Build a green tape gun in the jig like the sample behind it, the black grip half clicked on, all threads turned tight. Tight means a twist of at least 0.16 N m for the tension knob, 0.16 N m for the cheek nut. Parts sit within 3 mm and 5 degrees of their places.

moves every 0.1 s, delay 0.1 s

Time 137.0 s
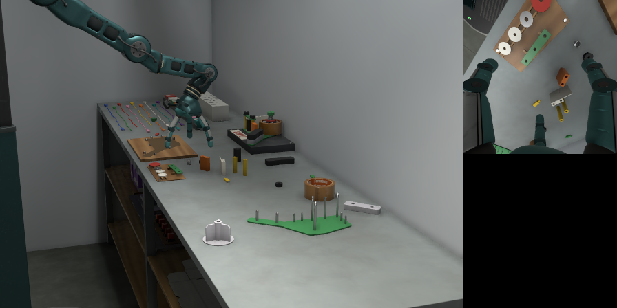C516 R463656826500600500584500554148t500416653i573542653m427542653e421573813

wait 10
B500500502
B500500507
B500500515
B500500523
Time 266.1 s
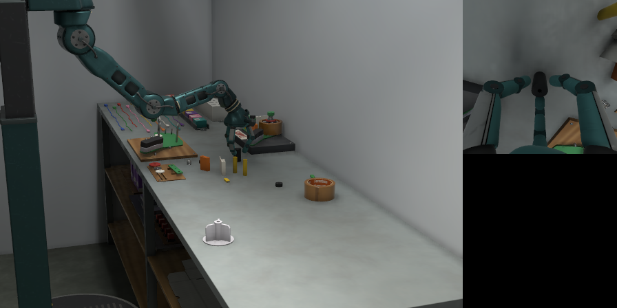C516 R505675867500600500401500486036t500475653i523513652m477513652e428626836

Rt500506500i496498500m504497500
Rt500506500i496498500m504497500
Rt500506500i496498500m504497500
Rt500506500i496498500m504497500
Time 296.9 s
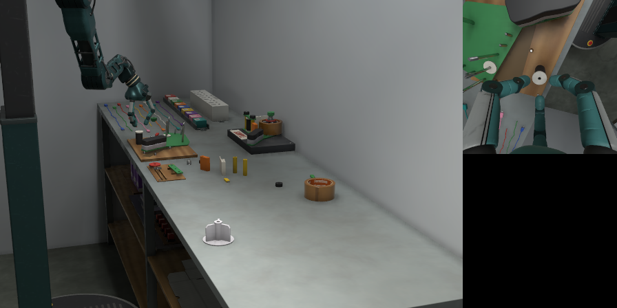C516 R406658918500600500401500488039t500472652i524514653m476514653e380601851

Re500485499
hold
hold
hold
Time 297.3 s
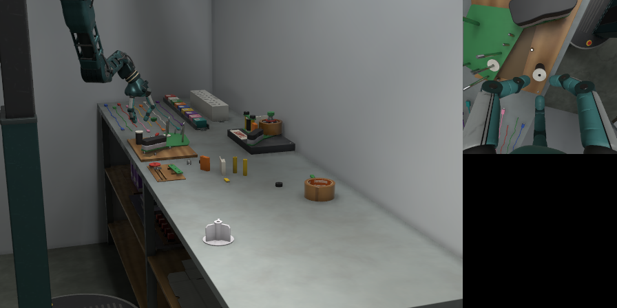C516 R406656918500600500401500488039t500472652i524514653m476514653e380597850

hold
R503500497500505500500t500498500i502501500m498501500
R507502494499511501500t500496500i504502500m497502500
R513503490499519501500
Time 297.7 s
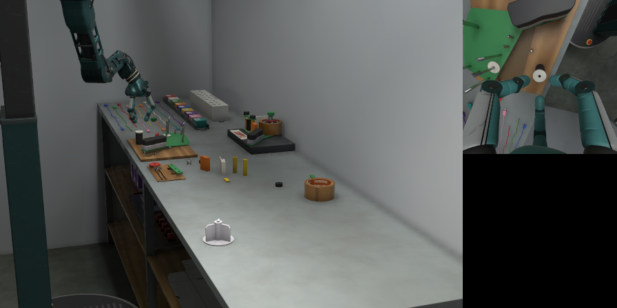C516 R407657917500600500400500495043t500470652i525515653m474515653e380597851

R517504487499525501500
R520504485499530502500t500499500
R522505484498534502500
R522505482498535502500
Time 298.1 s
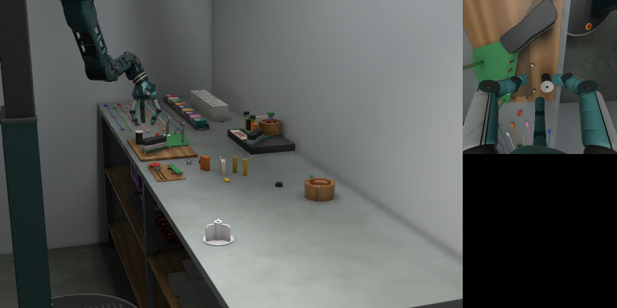C516 R415659911497600499407498536047t500468652i528516653m473516653e385595854

R522505482499534503500
R522505482500534503500
R522505483500534503500
R521505484500532502500
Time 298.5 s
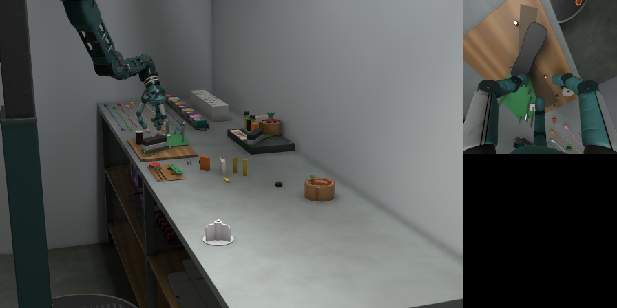C516 R424661904492600501436494577047t500468652i528516653m473516653e393592856

R519505486500529502500
R513506489500522502500
R508507493500514501500
R504507496500506500500
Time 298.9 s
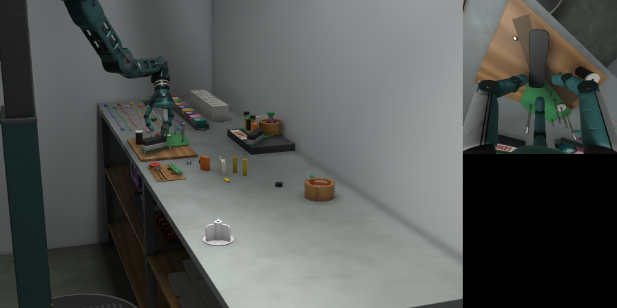C516 R430664899491599504464493593047t500468652i528516653m473516653e399590857

R502505498500502500500
R500503500
R500502500
R500501500500500500500
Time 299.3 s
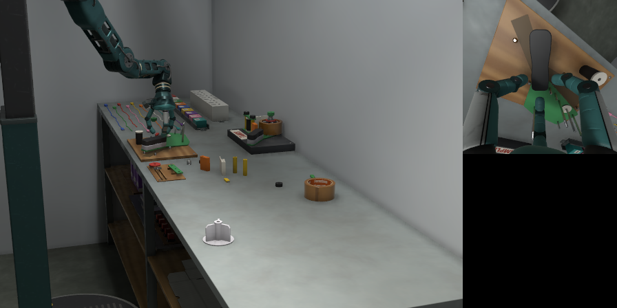C516 R431665899491599504466493594047t500468652i528516653m473516653e400589857

hold
hold
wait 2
R500505501
R499511501
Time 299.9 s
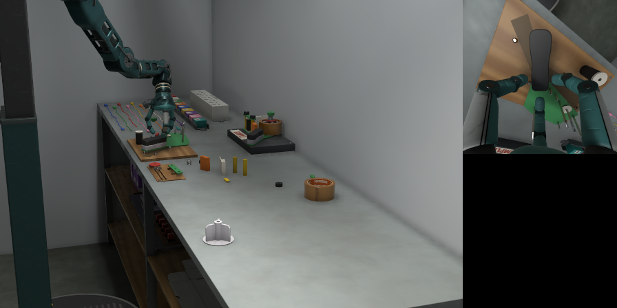C516 R431666899491599504466493594047t500468652i528516653m473516653e400589857

R498512501
R498511500
R499508500
R500505500
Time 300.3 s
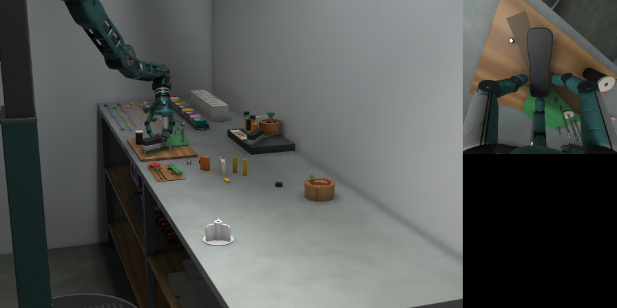C516 R430671899491599504466493594047t500468652i528516653m473516653e401587859

hold
R500501500
hold
hold
Rt500502500i497498500m503498500
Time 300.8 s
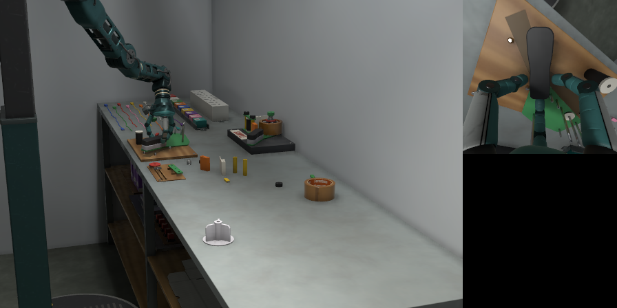C516 R430671899491599504466493594047t500468652i528516653m473516653e401586860

Rt500505500i495497500m505497500
Rm505497500
Rt500505500i495497500m505497499
Rt500505500i495497500m505497500
Rt500499500i499500500m505497500
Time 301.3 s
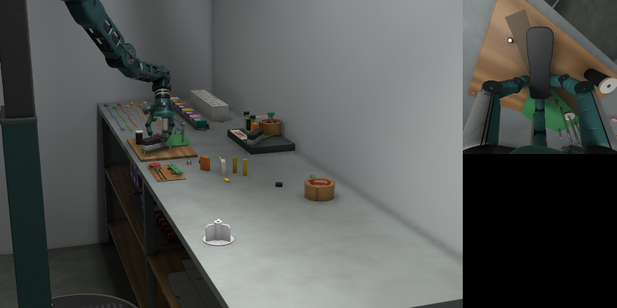C516 R430671899491599504466493594036t500473653i523513653m478512653e401586860

Rt500505498i493496497m506496497
Rt500517493i479488489m520489489
Rt500523489i472484483m526485483
Rt500522490m524486485
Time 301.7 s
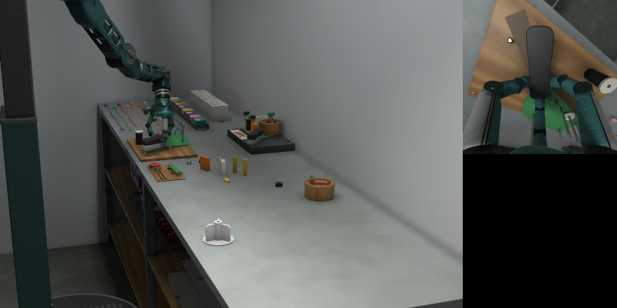C516 R430672899491599504466493594031t500475652i521512652m482511652e401586860

hold
hold
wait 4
R500496500500500498500
R500493500501500496500
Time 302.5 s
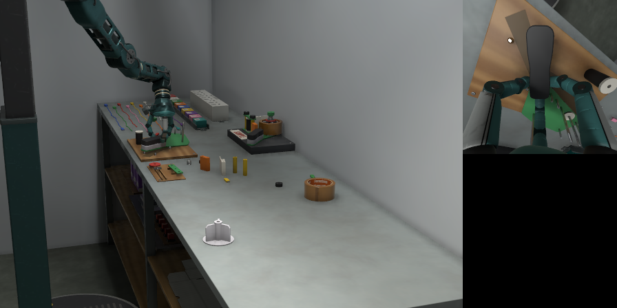C516 R430671899492600504466494594030t500475652i521512652m482511652e401587860

R499492500501500496500
R499492500501500496500
R499493500501500496500i474484485
R500494500501500497500t500522490i473483483m525486484
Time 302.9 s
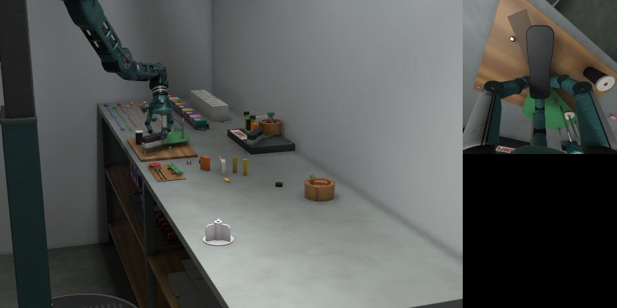C516 R430668899498600505466495594030t500475652i521512652m482511652e397591856

Rt500525488i470481480m528484481
R500498500t500527486i467479477m531482478
Rt500528484i466479474m532482476
R500499500501500499500i466479475
